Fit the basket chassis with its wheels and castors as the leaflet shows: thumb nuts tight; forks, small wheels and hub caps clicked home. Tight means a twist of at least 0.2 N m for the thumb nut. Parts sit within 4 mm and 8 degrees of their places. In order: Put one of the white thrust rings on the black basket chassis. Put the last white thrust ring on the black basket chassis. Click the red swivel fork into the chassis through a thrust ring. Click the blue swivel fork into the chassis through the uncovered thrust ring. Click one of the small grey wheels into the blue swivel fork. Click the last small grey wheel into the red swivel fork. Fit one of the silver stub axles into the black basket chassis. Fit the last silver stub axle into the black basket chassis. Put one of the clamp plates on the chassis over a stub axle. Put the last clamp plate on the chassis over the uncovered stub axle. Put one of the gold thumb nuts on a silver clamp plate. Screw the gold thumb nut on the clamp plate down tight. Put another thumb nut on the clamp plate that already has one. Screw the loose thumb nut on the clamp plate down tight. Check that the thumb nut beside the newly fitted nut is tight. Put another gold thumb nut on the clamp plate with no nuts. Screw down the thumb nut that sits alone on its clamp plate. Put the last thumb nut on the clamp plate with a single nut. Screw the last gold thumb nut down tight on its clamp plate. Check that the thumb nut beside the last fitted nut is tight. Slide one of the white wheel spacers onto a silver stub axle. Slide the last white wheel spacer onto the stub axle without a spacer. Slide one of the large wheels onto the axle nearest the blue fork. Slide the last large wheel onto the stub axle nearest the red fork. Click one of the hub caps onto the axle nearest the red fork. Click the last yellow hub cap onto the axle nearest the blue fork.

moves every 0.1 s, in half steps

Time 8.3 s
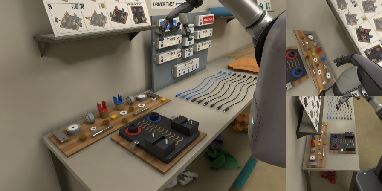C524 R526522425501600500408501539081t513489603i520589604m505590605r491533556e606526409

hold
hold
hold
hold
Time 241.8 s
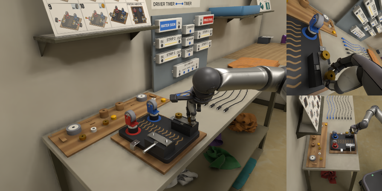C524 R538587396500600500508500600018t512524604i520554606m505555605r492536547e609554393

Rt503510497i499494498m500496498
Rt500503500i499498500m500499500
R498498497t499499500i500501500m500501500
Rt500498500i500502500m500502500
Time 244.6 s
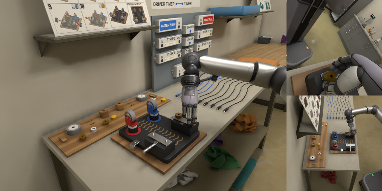C524 R538587396501600501483501401030t512518605i521561606m505560605r492534555e608554393

R499498498498352501500t500505500i499493500m500495500
R499498498497350499500
R499498498497358499500t500505500i500492500m500494500
R498498497497394499500t500500499i500492500m500494500
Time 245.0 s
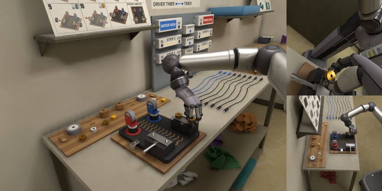C524 R538587396500600501557500418021t513522605i520555607m505555606r492534555e594538395

R498498497497446499500t500501500i500496499m500499500
R499498498500518500500t500506499i499494498m500498499
R498500501500580500500t501512497i498493497m500497498r500500498
R500498500501620502500t501514496i498491497m500495497
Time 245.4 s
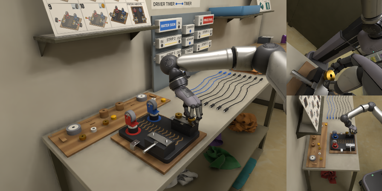C524 R538587396500600500551500414018t512523604i520554606m505554605r492534554e592537395

R500498500500640500500r500500497
R501498497500646500500t503512497
R499498498498648501500m500494498r500500498
R498498497498650501500t505512497r500500498e588640459
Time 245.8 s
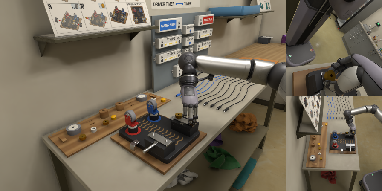C524 R538587397501600501476501403018t511524604i520554606m505554605r492534552e606551394

R498498497498650501500
R501498497498650501500m499495498r500500498
R501496497498650501500
R501496497498650501500r500501498e555582438
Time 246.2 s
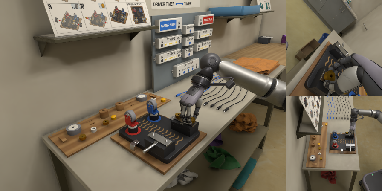C524 R538587397501600500414501450018t512523604i520554606m505553605r492534550e618570386

R501496497501650502500
R501496497501650502500
R499496496501650502500m500496499r500501499e522520473
R499496496502650503500
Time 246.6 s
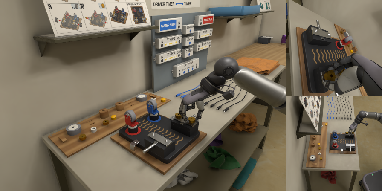C524 R538587397502600499404502528018t511523604i520554606m505553605r492535548e624577379

R499496496502650503500
R498498497504650502500
R497498495504650502500t505512497i499490497r500501499
R497496495503650501500
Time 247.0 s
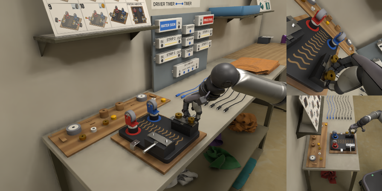C524 R538587397501600498445502583018t511524604i520554606m505554605r492536548e621570384

R498496497504642499500
R498496497506604498500
R498496497506562498500
hold
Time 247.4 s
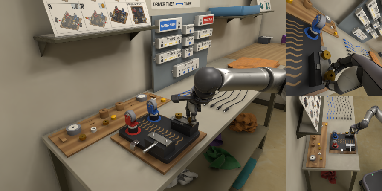C524 R538587396500600500505500600018t511524604i521554606m505554605r492536547e610555392

hold
hold
hold
hold
Rt504509498i498492498m500496499
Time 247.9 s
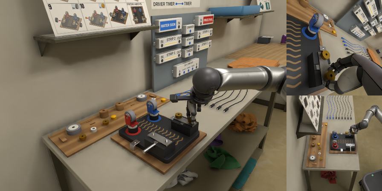C524 R538587396500600500508500600018t512524604i521554606m505554605r492536547e609554393

Rt502503499i499497499m500499499
R496498498t500499500i500501500m500501500
Rt500498500i500502500m500502500
Rt500497500i500503500m500503500
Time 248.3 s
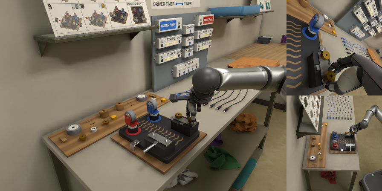C524 R538587396500600500508500600022t511522604i520556606m504556606r492536547e608554393

Rt500496500i500504500m500504500
Rt501496500i500505499m500505499r500499504
Rt501498500i500503499m501503500
Rr500499504
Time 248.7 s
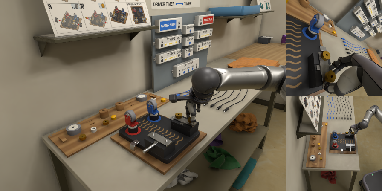C524 R538587396500600500508500600030t512518604i520561605m505560605r492535550e608553393

Rr500499504
R501500497500492500500i500499500r500499504
R499500498500456500500r500499504
R499500498498412501500
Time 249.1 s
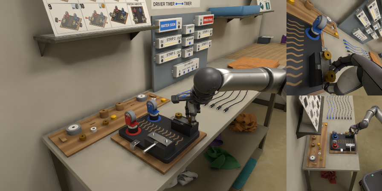C524 R538587396500600499497501600030t512518604i520560605m505561605r492534555e610555392

R501498497500378500500
R502498499500360500500
R502496499503354501500e563602426
R500498500504352502500
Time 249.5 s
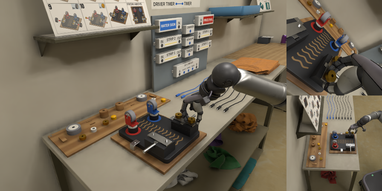C524 R538587396502600498431503572030t512518604i520560605m505561605r492534556e622571383

R498498501502352503500
R498498501502352503500e501526487
R498496501501350504500
R498496501501350504500
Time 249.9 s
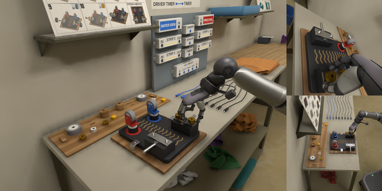C524 R538587396502600499401502511030t512518604i520560605m505561605r492534556e624577379

R497496499501350504500
R497496499499350503500
R499496498499350503500
R499496498498350501500
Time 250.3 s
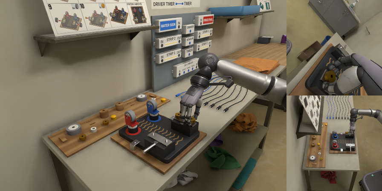C524 R538587396502600500430501428030t512518604i520560605m505561605r492534556e617568387

R499496498498352501500
R497496499498352501500
R499498498498352501500
R499498498498352501500t501504500i500496500m500495500
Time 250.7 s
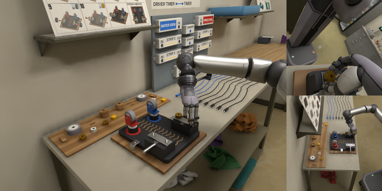C524 R538587396501600501503501400030t512518604i520560605m505560605r492534556e605549394

R499498498497352499500t501505500i500495500
R498498497497358499500m500494500
R498498497497394499500t500504500i499495500m500494500
R498498497497446499500t500499500i499495500m500497500
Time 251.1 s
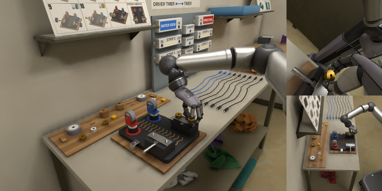C524 R538587396500600500566500425020t513522605i520555606m505554606r492534556e591537396

R499498498500518500500t500503499i499498499m500499499
R500500500500578500500t500508498i499496498m500498498r500500498
R500500500500620500500t501513497i499495498m500496498
R500498500500640500500i499494498m500494498r500500497
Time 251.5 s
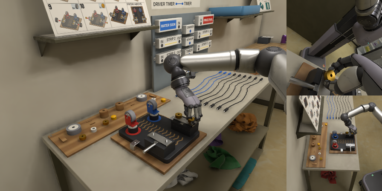C524 R538587396500600500543500410019t512523604i520555605m506554605r492534554e595539395

R501498497500646500500t503512497i499493498
R501498497500648500500r500500498
R499498496498648501500r500500498
R499498496498650501500m499494498r500500498
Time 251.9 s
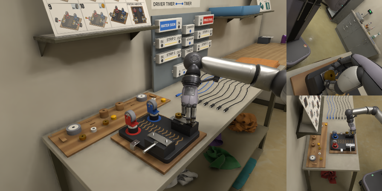C524 R538587397501600501457501410018t511523604i520554605m506554605r492534551e609556392

R499498496498650501500
R501498497499652503500t504512497r500500498
R501496497499652503500
R501496497501652502500e548560443
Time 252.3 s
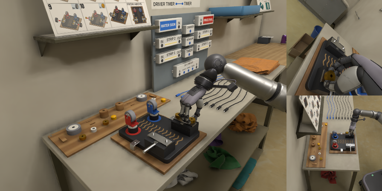C524 R538587397501600500405501468018t511523604i520554605m505553605r492534549e620573383

R501496497501650502500r500501498
R499496496501650502500
R499496496502650503500e510496493
R499496496502650503500
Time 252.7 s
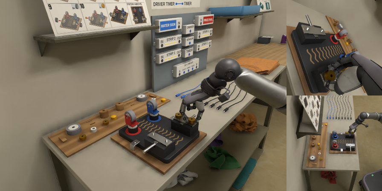C524 R538587397502600499411502546018t511523604i520554605m505553605r492535548e624577379

R498496497504650502500r500501499
R497496495504650502500
R497496495506650501500
R498496497506642501500
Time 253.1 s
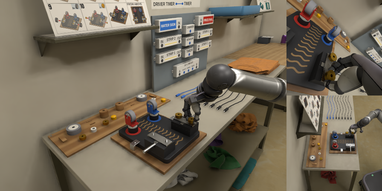C524 R538587396501600497472503596018t511524604i520555605m505554605r492536547e618566387

R498496497507606500500
hold
hold
hold
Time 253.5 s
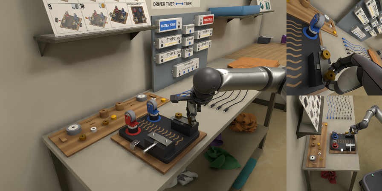C524 R538587396500600500507500600018t512524604i520555605m505554605r492536547e609554393

hold
Rt505511497
Rt504509498i499495499m500495498
Rt501503500i500498500m500498500
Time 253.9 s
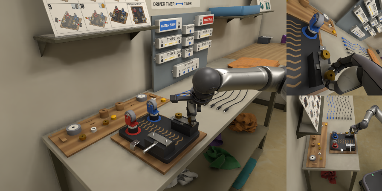C524 R538587396500600500508500600019t512524604i520555605m505554605r492536547e609554393

R496498498t499499500i500501500m500501500
Rt499498500i500502500m500502500
Rt500497500i500503500m500503500
Rt500497500i500503500m500503500
Ri500502500m500503500
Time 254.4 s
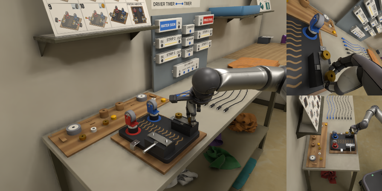C524 R538587396500600500508500600026t511520604i520559605m505558606r492536547e608553393

Rt501498500m500503500r500499501
Rr500499504
Rr500499505
R499498498500494500500i500501500r500500506
R499498498498456501500r500499505
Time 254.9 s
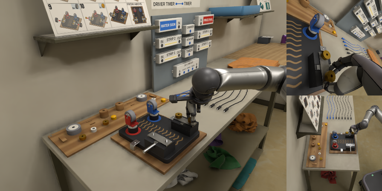C524 R538587396500600500507500600029t512519604i520559605m505560606r492535552e608554393

R499498498497412499500m501500499
R501500497500378500500
R502498499503360501500r500500501
R502498499503354501500e563604426
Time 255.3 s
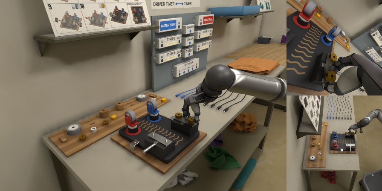C524 R538587396501600498464502593029t512519604i520560605m506560605r492534555e619568385

R500498500504352502500
R499498503502352503500
R498498501502352503500e503524486
R498496501501350504500
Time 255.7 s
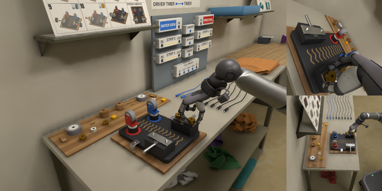C524 R538588396502600499408502540029t512519604i520560605m506560605r492534555e624577378

R497496499501350504500
R497496499499350503500e458458548
R497496499499350503500
R499498498499350503500
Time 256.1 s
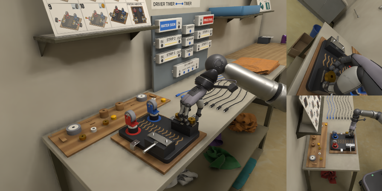C524 R538587396502600500412502452029t512519604i520560605m506560605r492534555e619572384

R499498498499350503500
R500498500498352501500
R500496500498352501500
R500496500498352501500
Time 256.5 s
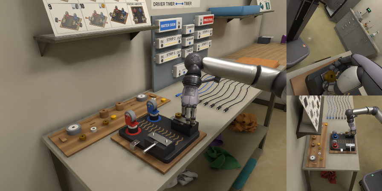C524 R538588396501600501464501407029t512519604i520560605m506560605r492534555e608554393

R499496498498352501500t500504500i500495500m500496500
R498498497497352499500t500505500
R498498497497358499500i500495500m500495500
R498498497497394499500t500505500i500494500m500495500
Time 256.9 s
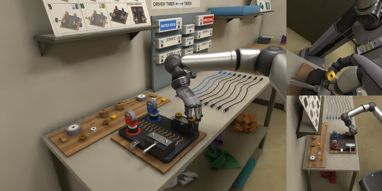C524 R538587397500600501541501409023t512522605i520556605m506557605r492534555e594538395

R498498497497446499500t500499500i500494500m500495500
R499498498500518500500t500504499i500498499m499500500
R500498500500578500500t500509498i499496498m499499499r500500498
R500500500501620502500t501514496i499494497m500497498
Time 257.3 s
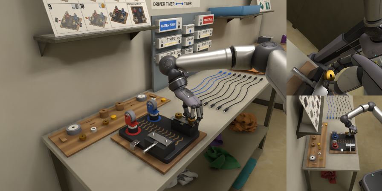C524 R538587396500600500557500418020t512522605i520555606m505555605r492534555e592536395

R501498497500638500500m500496498r500500497
R501498497500646500500t504513497i499492498m500494498
R499498496498648501500t504512497r500500498e593636473
R499498496498650501500r500500498
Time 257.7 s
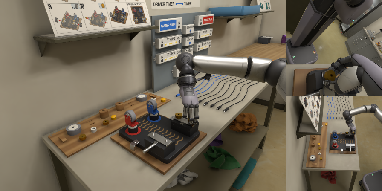C524 R538587397500600501486501401018t511524604i521554605m505554605r492534552e606551394

R499498496498650501500i498492498r500500498
R501498497498650501500
R501498497498652501500t504514496r500500498
R501496497499652503500e554582437
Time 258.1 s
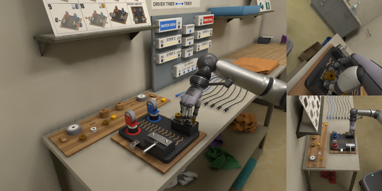C524 R538588397501600500419501441018t511523604i520553605m505553605r492534550e617571386

R501496497501652502500
R501496497501650502500t505514496i499493498m500496499r500501498e537540455
R499496496501650502500
R499496496502648503500e510496493
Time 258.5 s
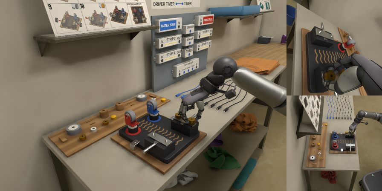C524 R538587397502600499402502518018t511523604i520554605m505554605r492535548e624578379

R498496497504650502500
R497496495504650502500m500495498r499501499
R497496495504650502500
R497498495504650502500
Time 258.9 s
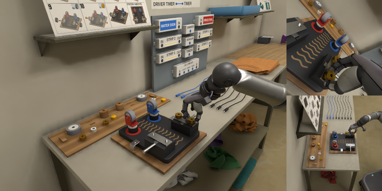C524 R538587397502600498437503577018t512524604i520554606m505554605r491535547e621571384

R498496497506642501500
R496496498507606500500
hold
hold
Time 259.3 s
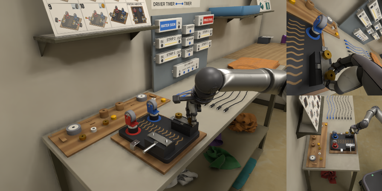C524 R538587396500600499504501600018t512524604i520555606m505554605r491536546e610555392

R497496499502510499500
Rt506513497
hold
hold
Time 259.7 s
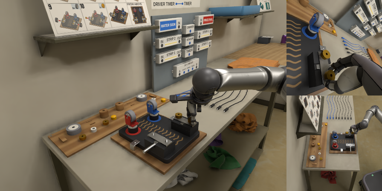C524 R538587396500600500508500600018t513524604i520555606m505554605r491536546e609554393

Rt504510497i499493498m500496498
Rt501503499i500498499m500499499
Rt499499500i500501500m500501500
Rt500498500i500502500m500502500
Rt500497500i500503500m500504500
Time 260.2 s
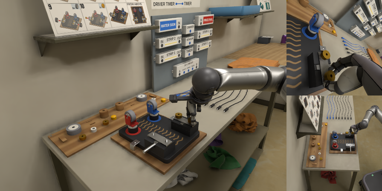C524 R538587396500600500508500600023t512521605i520556606m505556605r491536546e608554393

Rt501496500i500504500m500504500
Rt501494500i500506500m500507500r500499504
Rt500496500m500505500
Rt500498500r501499504
